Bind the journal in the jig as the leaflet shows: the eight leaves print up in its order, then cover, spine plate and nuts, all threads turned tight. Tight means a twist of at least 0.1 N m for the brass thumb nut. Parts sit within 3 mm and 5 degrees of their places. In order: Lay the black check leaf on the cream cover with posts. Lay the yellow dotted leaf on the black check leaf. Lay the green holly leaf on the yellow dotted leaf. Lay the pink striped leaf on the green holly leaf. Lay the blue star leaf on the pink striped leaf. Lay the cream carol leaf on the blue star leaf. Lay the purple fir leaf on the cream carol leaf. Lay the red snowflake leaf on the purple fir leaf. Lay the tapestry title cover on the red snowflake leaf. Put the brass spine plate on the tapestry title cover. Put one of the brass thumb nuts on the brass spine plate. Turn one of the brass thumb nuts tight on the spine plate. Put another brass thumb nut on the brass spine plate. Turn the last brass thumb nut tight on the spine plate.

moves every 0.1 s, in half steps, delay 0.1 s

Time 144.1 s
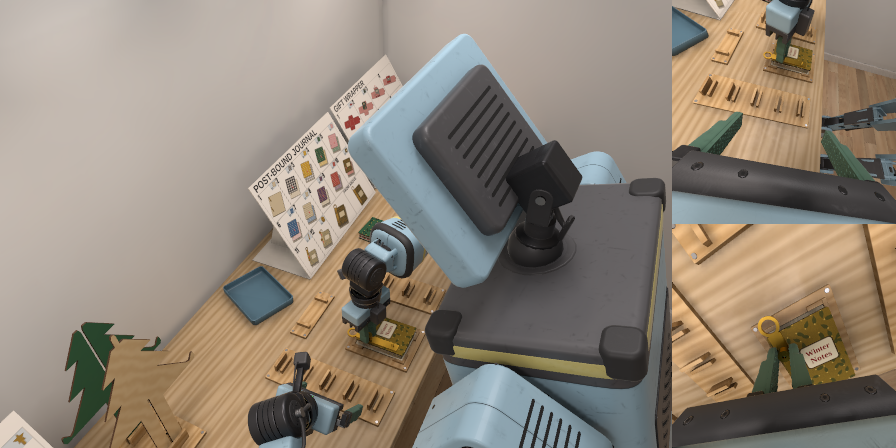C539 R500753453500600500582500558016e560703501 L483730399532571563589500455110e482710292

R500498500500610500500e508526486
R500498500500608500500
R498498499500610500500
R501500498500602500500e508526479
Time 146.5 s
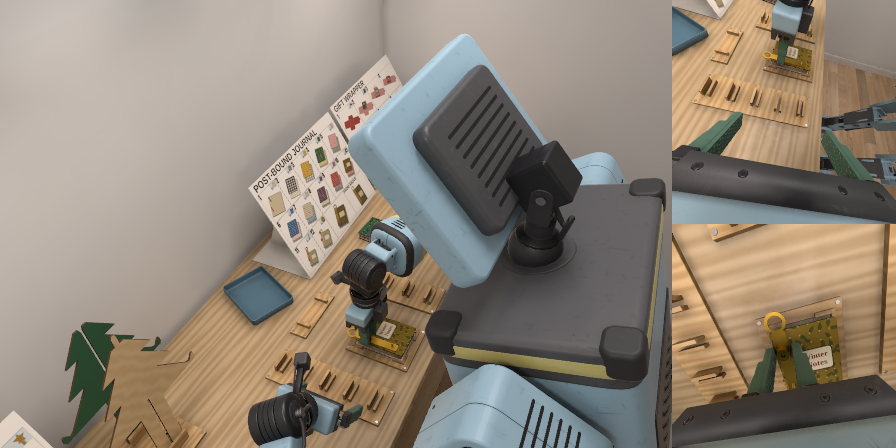C539 R500753453500600500532500595024e558697504 L483730399532571563589500455110e482710292

R500500500500400500500
R500498500500400500500e491472510
R500500500498400499500
R500500500498400499500
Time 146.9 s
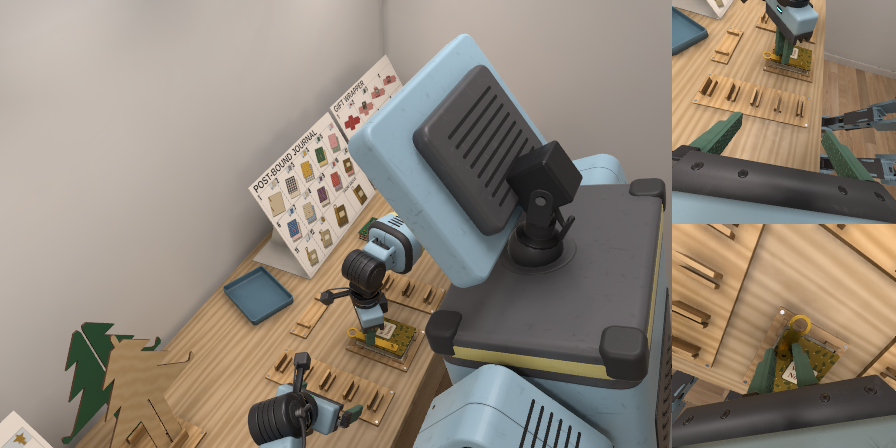C539 R500753453500600500457500590024e556692506 L483730399532571563589500455110e482710292

R500500500499400502500
R499500502499398502500
R502500501500398500500e490476506
R500500500500400500500
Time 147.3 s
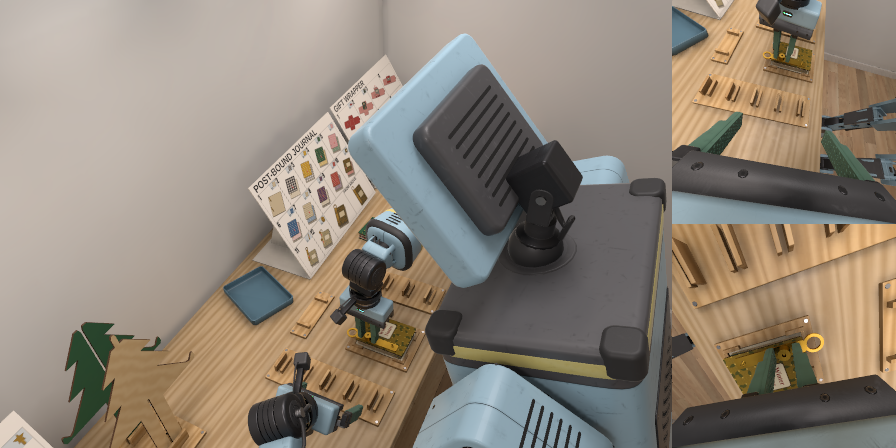C539 R500753453500600500406500535024e555688507 L483730399532571563589500455110e482710292

R500500500498400499500
R500500500498400499500
R500500500499400502500
R500500500499400502500e491478504
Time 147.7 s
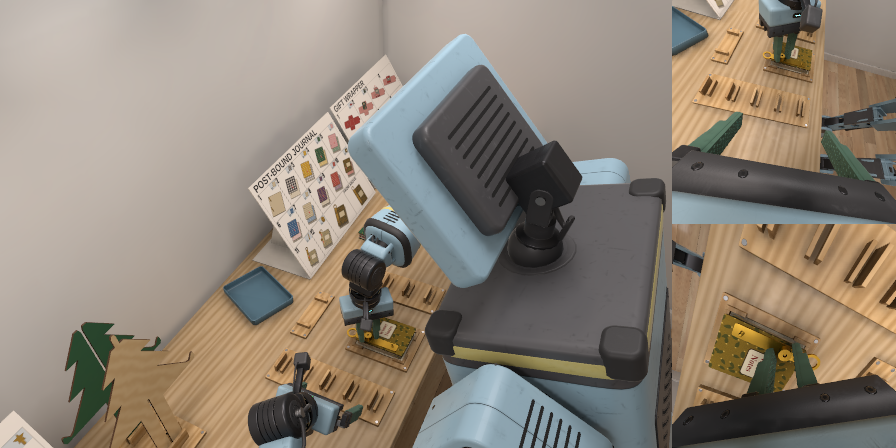C539 R500753453500600500408500461024e553684508 L483730399532571563589500455110e482710292

R500500500500444500476
R500498500500526500500
R500498500500582500500
R500500500501600498500
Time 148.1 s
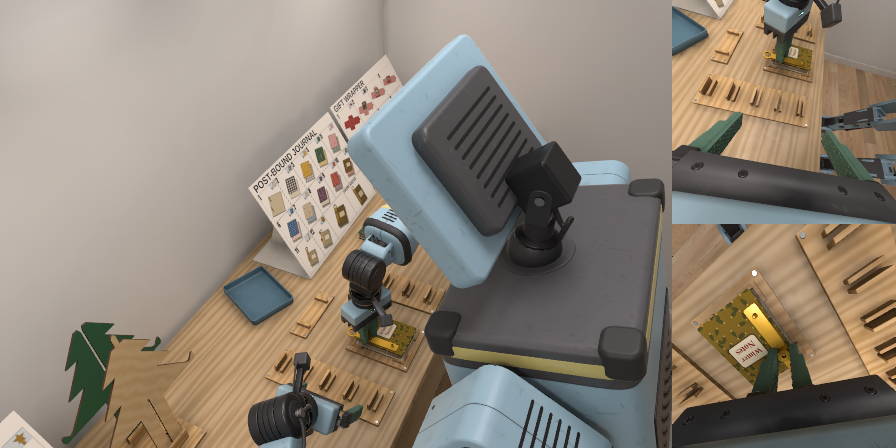C539 R500753453500600500415500448016e553684508 L483730399532571563589500455110e482710292

R500500500501602498500
R500500500500602500500e507514496
R500500500502602501500
R500498500501600498500
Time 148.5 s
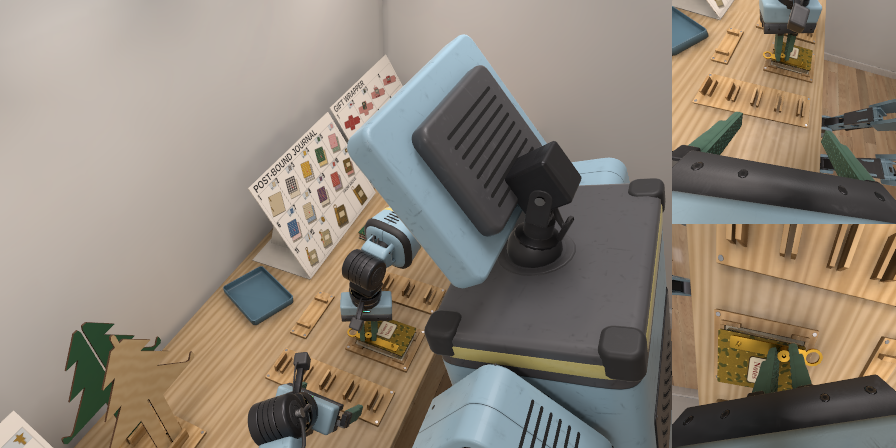C539 R500753453499600500403499522016e555688507 L483730399532571563589500455110e482710292

R500500500501600498500
R500500500501600498500
R500500500501600498500
R500498500500602500500e507516496
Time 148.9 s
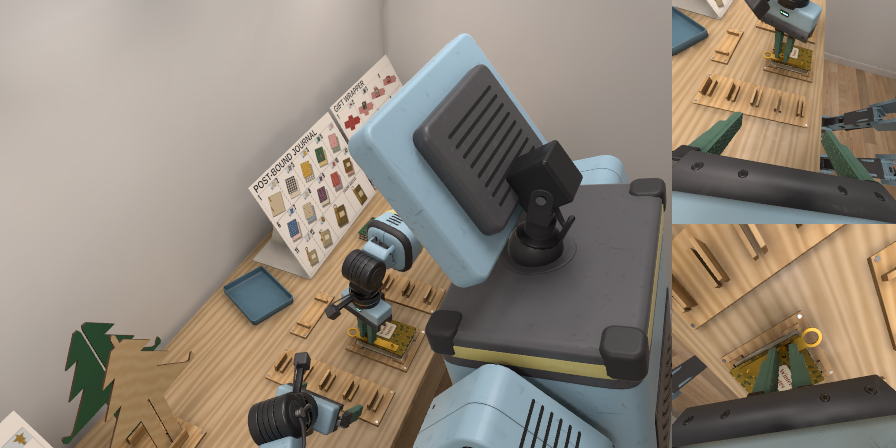C539 R500753453500600500445500583015e557693506 L483730399532571563589500455110e482710292

R500498500500602500500
R500500500500600500500
R500500500501586498500
R500500500500560500500
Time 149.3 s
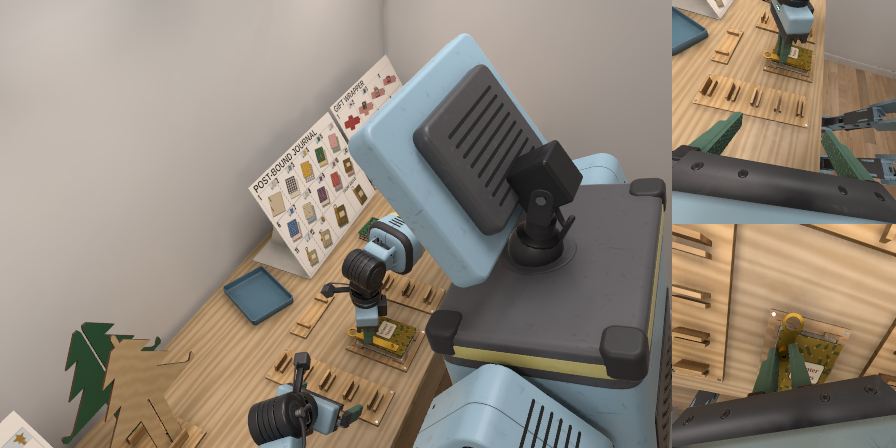C539 R500753453500600500516500599015e558698504 L483730399532571563589500455110e482710292

R500500500500542500500
R500500500500534500500
R500500500500534500500
R500500500500492500500
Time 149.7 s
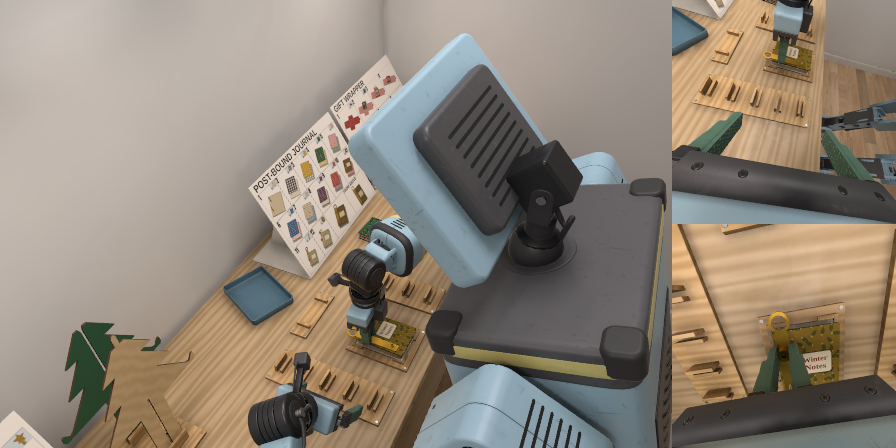C539 R500753453500600500547500588015e559700503 L483730399532571563589500455110e482710292

hold
hold
hold
hold
R500500500500524500500
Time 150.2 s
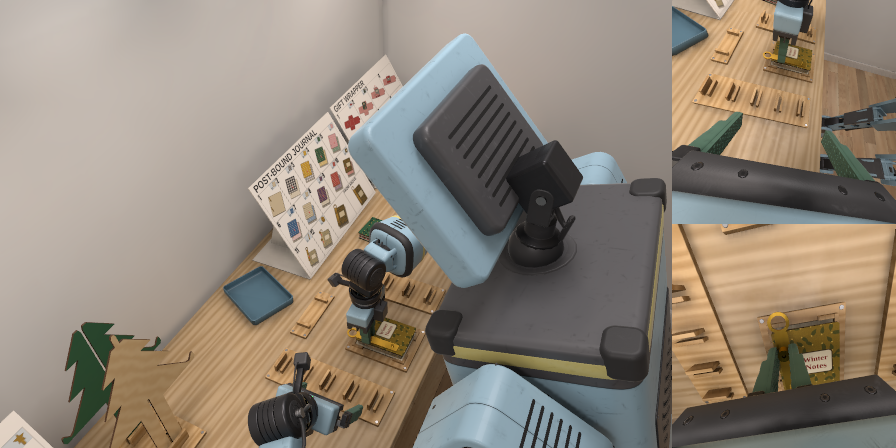C539 R500753453500600500541500591015e559699503 L483730399532571563589500455110e482710292

R500500500500546500500
R500500500500540500500
R500500500500524500500
R500500500500514500500
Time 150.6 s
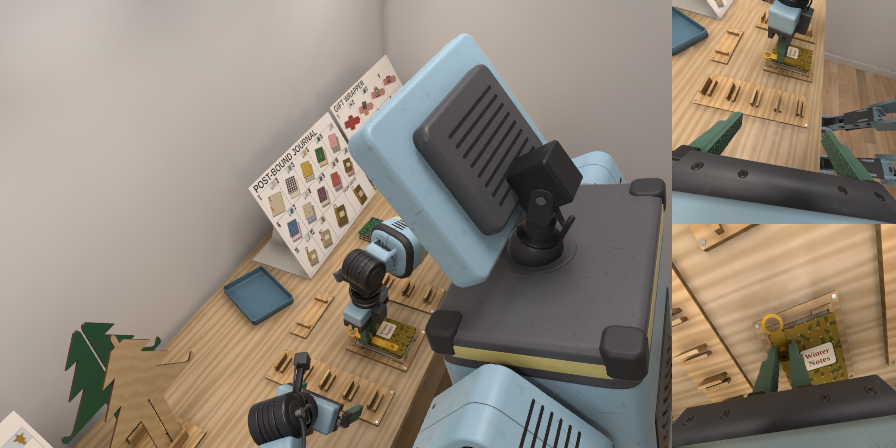C539 R500753453500600500562500579015e560701503 L483730399532571563589500455110e482710292

R500500500500510500500
R500500500500508500500
hold
hold
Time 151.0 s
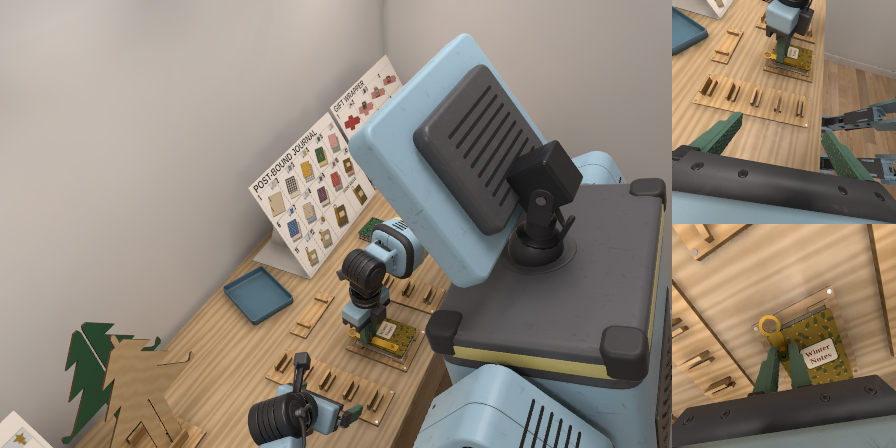C539 R500753453500600500566500575015e560702502 L483730399532571563589500455110e482710292

R500500500500502500515
hold
hold
hold
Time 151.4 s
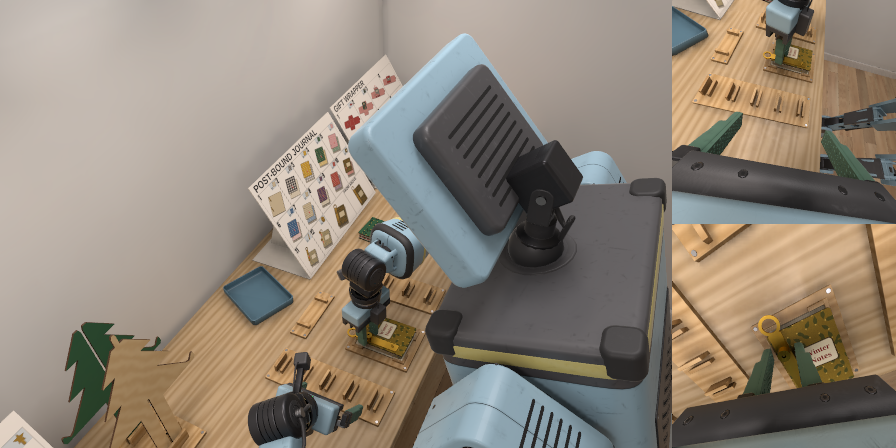C539 R500753453500600500567500574030e560702502 L483730399532571563589500455110e482710292

R500496500
R500480500
R499464504501500502500
R494468515504500514500
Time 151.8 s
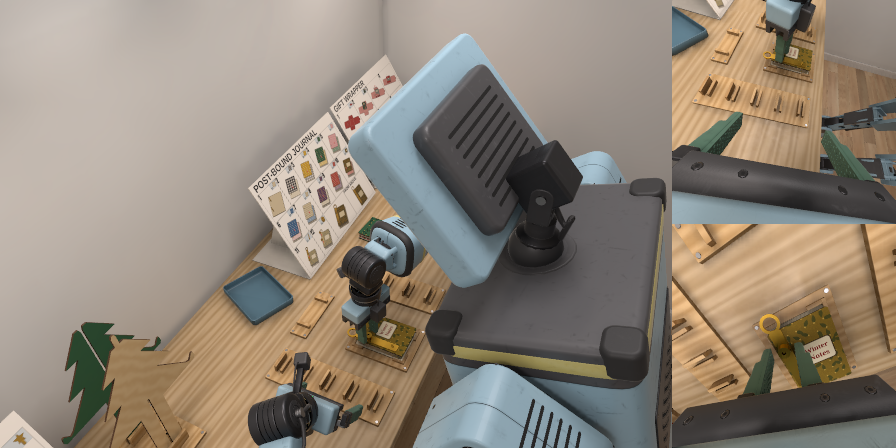C539 R500749454499600500567501574030e560700503 L483730399532571563589500455110e482710292

R490478528509500527500e528482526
R488480534511500534500
R486480536511500536500
R486480536511500534500
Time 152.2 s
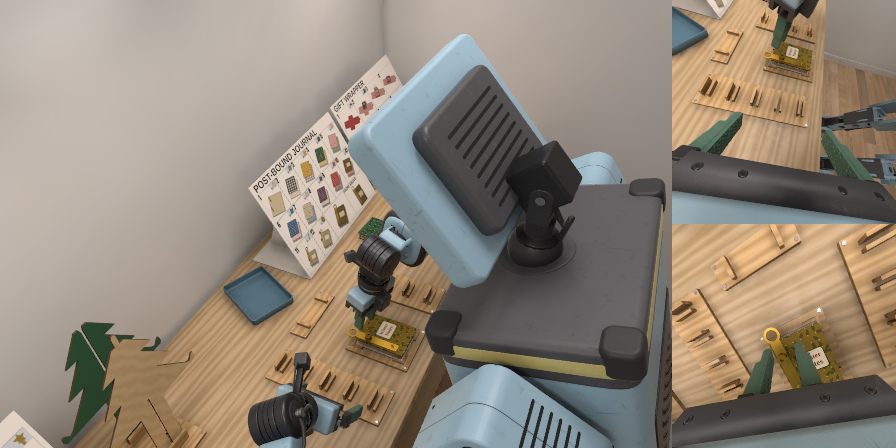C539 R497744460476597507566511575030e567697509 L483730399532571563589500455110e482710292

R488480536511500534500
R488478534511500534500
R488478534511500534500
R488478534511500534500
